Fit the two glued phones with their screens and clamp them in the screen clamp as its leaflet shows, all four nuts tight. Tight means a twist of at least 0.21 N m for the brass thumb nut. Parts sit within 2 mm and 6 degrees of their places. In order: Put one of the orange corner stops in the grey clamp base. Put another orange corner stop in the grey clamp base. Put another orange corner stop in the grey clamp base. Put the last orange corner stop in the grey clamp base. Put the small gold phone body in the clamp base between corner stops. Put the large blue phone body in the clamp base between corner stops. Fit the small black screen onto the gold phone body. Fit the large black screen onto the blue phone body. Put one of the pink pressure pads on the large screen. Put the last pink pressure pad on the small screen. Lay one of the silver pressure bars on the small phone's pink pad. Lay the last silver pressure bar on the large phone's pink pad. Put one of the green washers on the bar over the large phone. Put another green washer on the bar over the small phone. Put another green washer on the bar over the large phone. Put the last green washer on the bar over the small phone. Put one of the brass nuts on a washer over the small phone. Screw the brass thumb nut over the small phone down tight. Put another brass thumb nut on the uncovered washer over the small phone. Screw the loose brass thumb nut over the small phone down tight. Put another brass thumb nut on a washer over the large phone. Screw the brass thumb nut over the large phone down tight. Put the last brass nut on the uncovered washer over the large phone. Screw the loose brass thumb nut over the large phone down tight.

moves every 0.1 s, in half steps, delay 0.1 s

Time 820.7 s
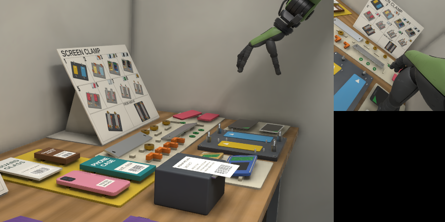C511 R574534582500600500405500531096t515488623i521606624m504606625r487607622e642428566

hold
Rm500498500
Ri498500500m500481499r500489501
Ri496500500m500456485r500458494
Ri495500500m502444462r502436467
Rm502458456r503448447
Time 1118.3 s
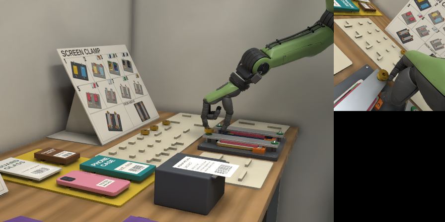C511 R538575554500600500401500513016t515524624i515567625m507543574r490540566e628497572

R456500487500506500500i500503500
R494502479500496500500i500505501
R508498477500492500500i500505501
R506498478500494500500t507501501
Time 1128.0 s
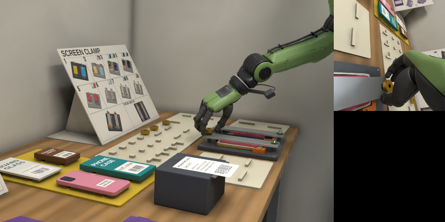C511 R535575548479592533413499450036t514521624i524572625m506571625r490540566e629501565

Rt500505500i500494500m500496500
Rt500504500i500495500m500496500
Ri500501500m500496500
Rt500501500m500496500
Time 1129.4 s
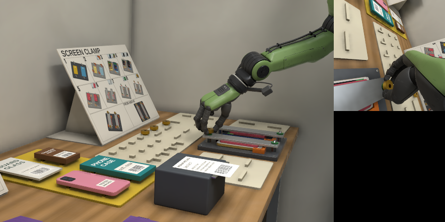C511 R535575548487595527407498463018t513530624i524562624m507565625r490540561e628501565

R495500504481530495500t508534484r500501497
R496500506481532495500
R496498506481532497500
R496498506480530497500t511533485r500501499
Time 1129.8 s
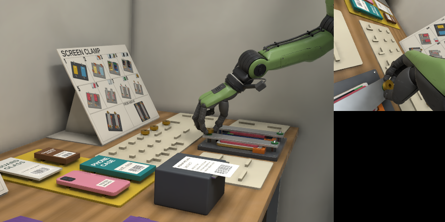C511 R535575548495599516401498483017t511531623i525561624m507565625r490541557e626501566

R498500505480530499500
R498500505478532500500
R498500505477532501500t512534484i496487495m498482492r500501500
R498500507475532503500
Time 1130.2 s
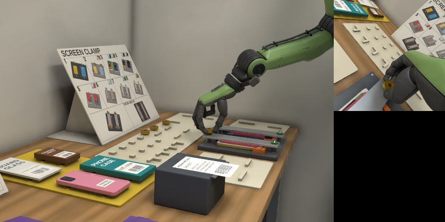C511 R535575548498600502400498505017t511531623i525561624m507565624r490542556e626500567

R498500507476530505500
R498500507478526504500
R498500507479524506500t514533485i497485494
R500500506477522507500
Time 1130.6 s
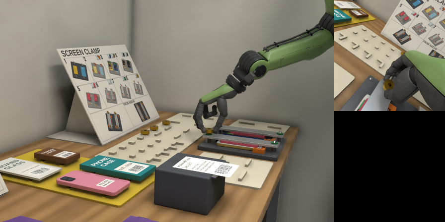C511 R535575548495599487403498525017t510531623i524563625m505565624r490543556e627499569

R500500506476522509500
R500502506472520511500t516533484i496483493
R500502506472518511500
R500502504480512508500
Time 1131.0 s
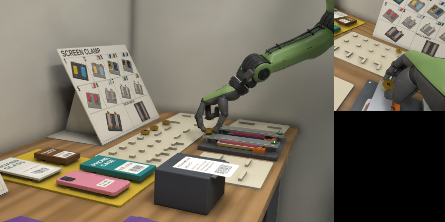C511 R535575549486595471408498538017t510532623i525563625m505564624r490543556e629497571

R497502503489506504500
R496500501496504501500t517532484
hold
hold
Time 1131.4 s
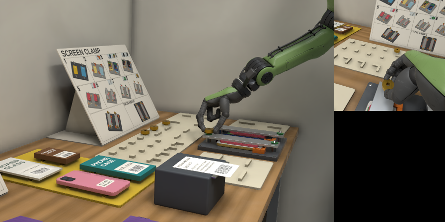C511 R535575549481591464410498543017t511532623i524564625m505565624r490543556e630496572

hold
Rt518533484i496481492
R494500500
R493500498
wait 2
